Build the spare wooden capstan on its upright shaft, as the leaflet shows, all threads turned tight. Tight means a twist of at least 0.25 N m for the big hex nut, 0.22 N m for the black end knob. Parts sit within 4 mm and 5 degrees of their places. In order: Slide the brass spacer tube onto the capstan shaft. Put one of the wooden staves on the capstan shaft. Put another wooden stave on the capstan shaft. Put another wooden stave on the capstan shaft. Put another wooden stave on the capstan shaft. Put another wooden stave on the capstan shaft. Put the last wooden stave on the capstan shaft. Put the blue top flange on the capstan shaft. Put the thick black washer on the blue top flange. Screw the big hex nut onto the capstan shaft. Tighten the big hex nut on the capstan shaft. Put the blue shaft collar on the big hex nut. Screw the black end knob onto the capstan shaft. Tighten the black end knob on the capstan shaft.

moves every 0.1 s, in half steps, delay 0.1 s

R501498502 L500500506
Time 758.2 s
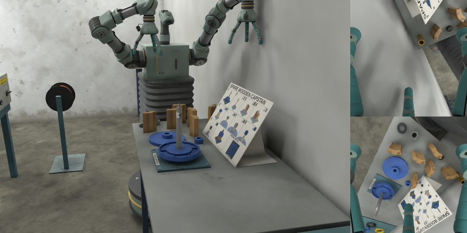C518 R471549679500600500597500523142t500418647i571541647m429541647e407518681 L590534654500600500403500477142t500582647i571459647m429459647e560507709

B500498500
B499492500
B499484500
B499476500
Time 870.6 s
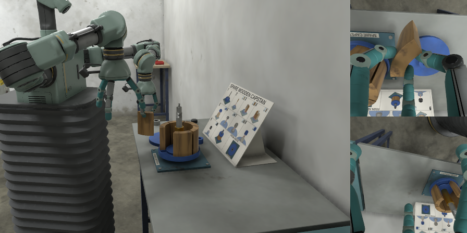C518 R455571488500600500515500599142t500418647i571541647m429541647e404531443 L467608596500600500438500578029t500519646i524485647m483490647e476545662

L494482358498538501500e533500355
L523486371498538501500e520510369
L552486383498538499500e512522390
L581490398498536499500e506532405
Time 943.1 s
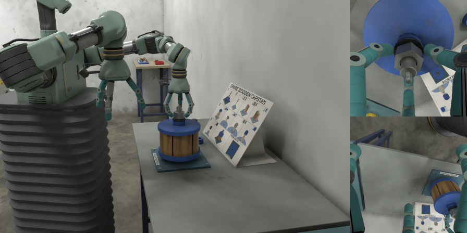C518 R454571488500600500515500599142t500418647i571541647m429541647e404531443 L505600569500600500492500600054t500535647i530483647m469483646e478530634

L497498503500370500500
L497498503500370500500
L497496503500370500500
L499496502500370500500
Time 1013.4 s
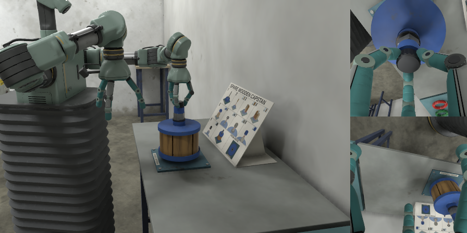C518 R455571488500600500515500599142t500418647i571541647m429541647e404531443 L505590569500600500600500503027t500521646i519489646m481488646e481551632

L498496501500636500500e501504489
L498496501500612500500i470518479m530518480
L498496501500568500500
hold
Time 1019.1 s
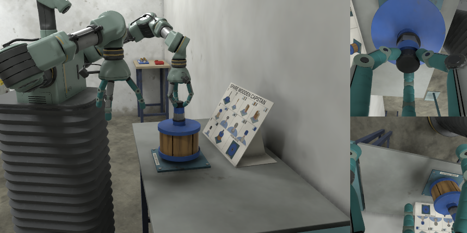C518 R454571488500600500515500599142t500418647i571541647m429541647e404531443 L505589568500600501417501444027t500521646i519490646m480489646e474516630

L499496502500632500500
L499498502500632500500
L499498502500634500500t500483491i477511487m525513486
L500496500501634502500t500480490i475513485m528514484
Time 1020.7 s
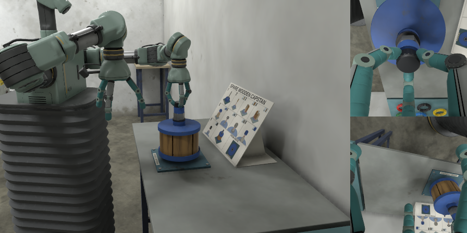C518 R455571488500600500515500599142t500418647i571541647m429541647e404531443 L505589569500600500589499546027t500521646i519491646m481489646e481550632

L495496497501634502500e501508489
L495496497500634500500e500500494
L495496497500634500500e500502494
L495496497500626500500e499504496
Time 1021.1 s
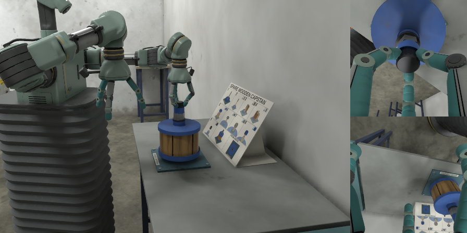C518 R455571488500600500515500599142t500418647i571541647m429541647e404531443 L506590569500600500594500467027t500521645i519490646m480489646e481551632

L493496498500588500500
L493496498500546500500
hold
hold
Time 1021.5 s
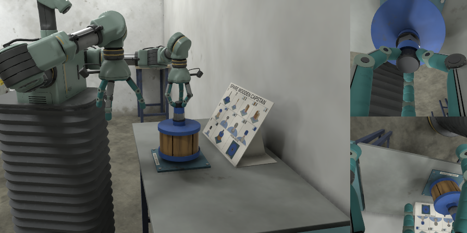C518 R455571488500600500515500599142t500418647i571541647m429541647e404531442 L506590569500600501575500433027t500521645i519490646m480489646e481552631

L494496500
Lt500482491i476510486m524513486
Lt500494498i491504497m509505497
L494496500500496500500t500501500i501500500m499500500
L494496500500488500500t500502500i502499500m498499500
L494498500500474500500t500503500i502498500m497499500
L494498500498438501500t500503500i502498500m497498500
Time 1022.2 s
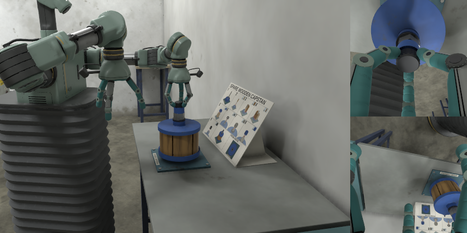C518 R454571488500600500515500599142t500418647i571541647m429541647e404531442 L505589569500600501577500436032t500524646i522489646m479488646e481551631

L496498501498402501500t500507500i505495500m495497500
L496496501500378500500i504495499
L497496503500370500500
L497496503499368498500i501499500
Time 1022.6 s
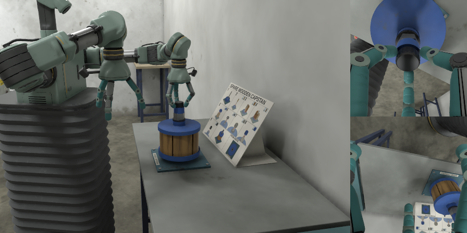C518 R454571488500600500515500599142t500418647i571541647m429541647e404531443 L505589568500600501599500489044t500530646i526485646m474485646e480543633

L499498502499368498500e495460504
L499498502499368498500
L499496502500368500500
L499496502500368500500
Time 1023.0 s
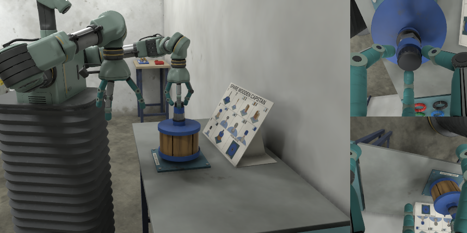C518 R454571488500600500515500599142t500418647i571541647m429541647e404531443 L505590568500600501577499564045t500531646i527484646m473485646e479535634

L497496503498368501500
L497498503499368498500
L497496503499366498500
L499496502500366500500
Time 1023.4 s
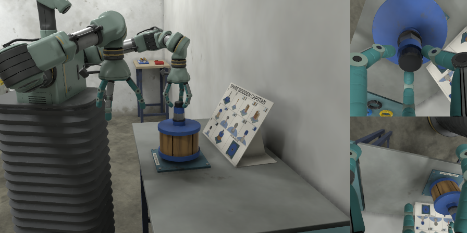C518 R454571488500600500515500599142t500418647i571541647m429541647e405531443 L505589568500600501506499600045t500531646i527484646m473485646e477526633

L499496502498368501500
L499498502498368501500
L497498503499368498500
L497496503500368500500
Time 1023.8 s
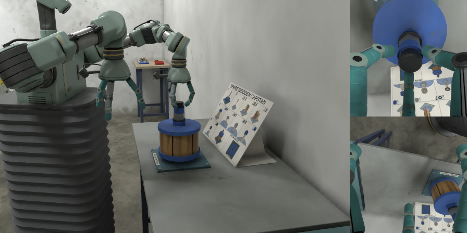C518 R454571488500600500515500599142t500418647i571541647m429541647e405531443 L505589568500600500432500573045t500531646i527484646m473485646e475518631

L497496503500368500500e489474482
L499496502500368500500e494488487
L499498502499368498500e500502494
L499498502499368498500e500502494
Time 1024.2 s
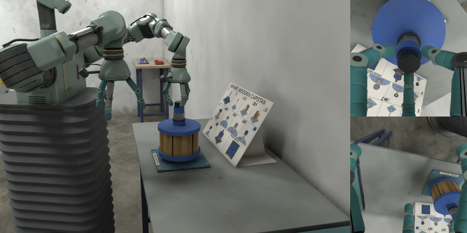C518 R454571488500600500515500599142t500418647i571541647m429541647e405531443 L505589568500600501400500501045t500531646i527484646m473485646e473514629

L497498503499368498500e500500494
L497496503500366500500
L497496503500374500500
L499496502500412500500
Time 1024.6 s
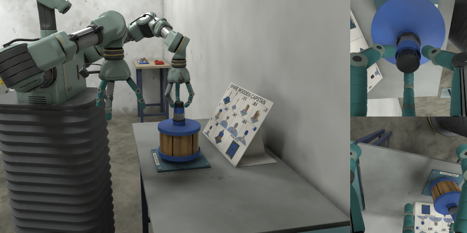C518 R455571488500600500515500599142t500418647i571541647m429541647e405531443 L505589568500600501430500428045t500531646i527484646m473485646e471511628

L499496502499456498500
hold
hold
L497498503500500500500
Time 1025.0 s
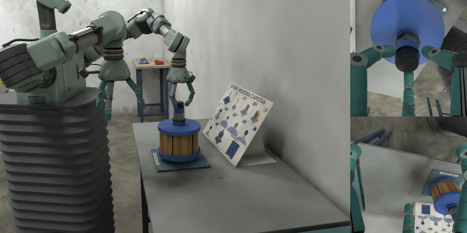C518 R454571488500600500515500599142t500418647i571541647m429541647e405531443 L505589568500600501454501411045t500531646i527484646m473485646e470509627

L497498503
Lt500497500i497502500m503501500
Lt500496500i496502500m504502500
Li496502500
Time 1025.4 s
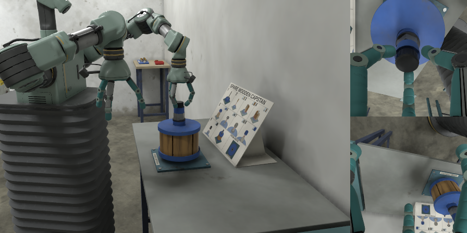C518 R454571488500600500515500599142t500418647i571541647m429541647e405531443 L505589568500600501454501411041t500529646i525486646m475486646e470509627

Lt500496500i496502500m504502500
Lt500496500i496502500m504502500
Li496502500m504502500
Lt500496501i501500500m499500500
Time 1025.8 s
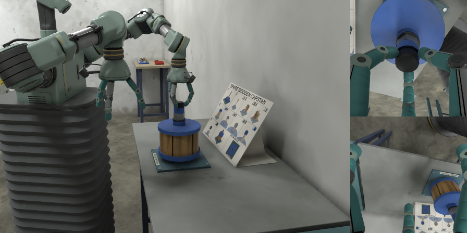C518 R455571488500600500515500599142t500418647i571541647m429541647e405531443 L505589568500600501454501411034t500524646i522487647m478487647e470509627

Lt500496501
Lt500496501m499499500
Lt500494500
Lt500491496i488507495m512507495
Lt500482490i476514487m524514487
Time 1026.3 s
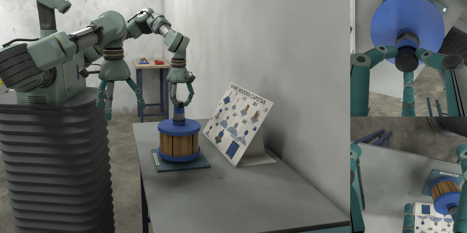C518 R454571488500600500515500599142t500418647i571541647m429541647e405531443 L505589568500600501454501411031t500519647i523487646m478487647e470509627

L499498504500508500500t500476485i468518480m532519480
L499496504500546500500m530518480
L499496504500590500500i471515482
L497496505500622500500
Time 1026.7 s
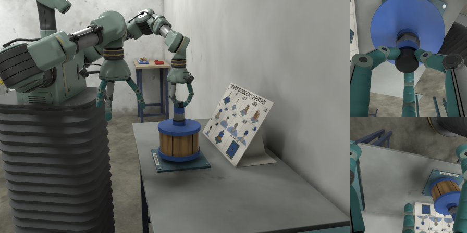C518 R455571488500600500515500599142t500418647i571541647m429541647e405531443 L505589568500600501434501425027t500518646i519488645m478489646e472512628

L497496505498634501500m531516481
L499496502500636500500
L501496502500638500500
L501496502500638500500i474517483
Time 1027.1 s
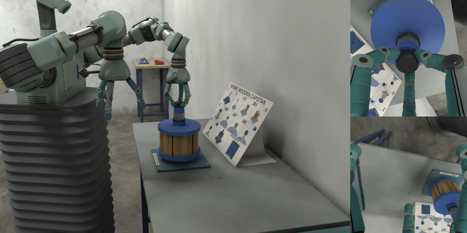C518 R454570488500600500515500599142t500418647i571541647m429541647e405531443 L505589569500600501400500497027t500519646i519488645m478490646e475520632

L501496502500638500500
L500496500500636500500t500477487m532514480
L500496500500636500500
L499496498501636502500
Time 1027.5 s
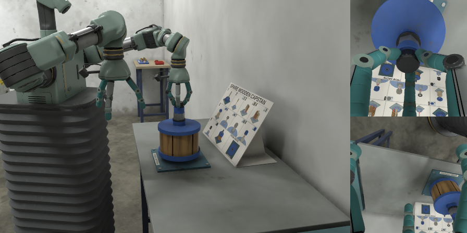C518 R454571488500600500515500599142t500418647i571541647m429541647e405531443 L505589569501600501431500572027t500519646i519490645m478490646e478529634

L499496498499638502500
L499496496498638501500
L499496496498638501500
L497496497500638500500m531513481
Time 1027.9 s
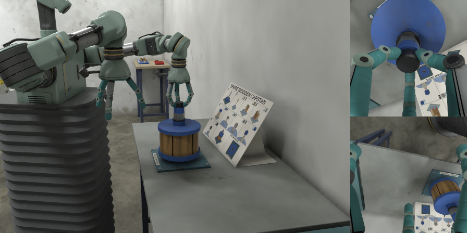C518 R455571488500600500515500599142t500418647i571541647m429541647e405531443 L505590569500600500508500600027t500520646i520490645m479490645e480538635

L496496495500638500500e507556481
L496496495500638500500
L494496495501636502500
L494496495501638502500t499475486m530514482
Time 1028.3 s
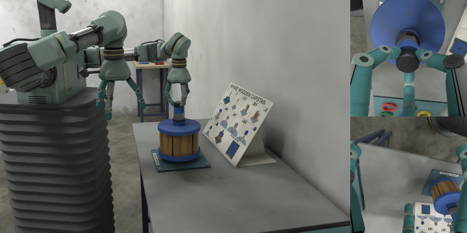C518 R455571488500600500515500599142t500418647i571541647m429541647e404531443 L505590569500600501579499561027t500520646i520491645m479489645e481547633

L493496496501638502500
L493496496498638501500e501528487
L493496496498638501500e502510491
L491496498498638501500e501502496
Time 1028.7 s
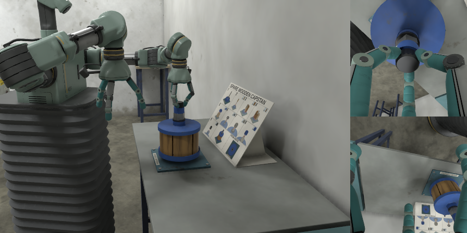C518 R455571488500600500515500599142t500418647i571541647m429541647e404531442 L506590569500600500598500482027t500519646i520491645m479489645e481551632

L491496498501630502500e502498493
L491496498501592502500t499476486m529515481e500494492
hold
hold
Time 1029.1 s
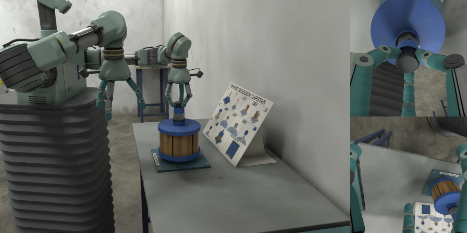C518 R455571488500600500515500599142t500418647i571541647m429541647e404531442 L506590569500600501571501429027t500519646i520490646m479489645e481550631

hold
hold
L497496503500500500500
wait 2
Lt499476487m529516482
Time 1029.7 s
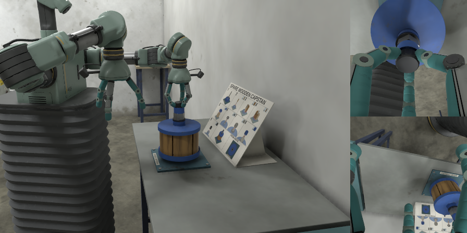C518 R454571488500600500515500599142t500418647i571541647m429541647e404531442 L506590569500600501570501428027t500519646i520490645m479489645e481550632

L497498503
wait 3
Lt499477488i474515484m528516483
L494496502t500489495i487507494m514508494
L492496502500498500500t500501500i500500501m500500501
L492496502498490501500t500501500i501499500m499499500
L492496502498476501500t500502500i502499500m498498500
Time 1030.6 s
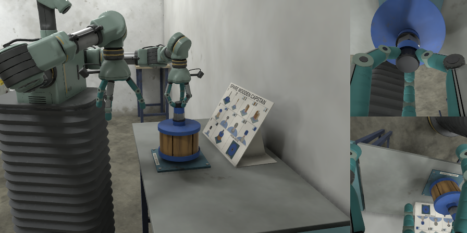C518 R455571488500600500515500599142t500418647i571541647m429541647e405531443 L505589569500600501571501429030t500521646i522490646m478489646e481550632

L492498502500438500500t500502499i502498499m497498499
L492496502499402498500t500508500i504495500m494496500
L495496504499376498500t500509500i505494500m496497501
L497496505499368498500t500508500i503496501m498498501
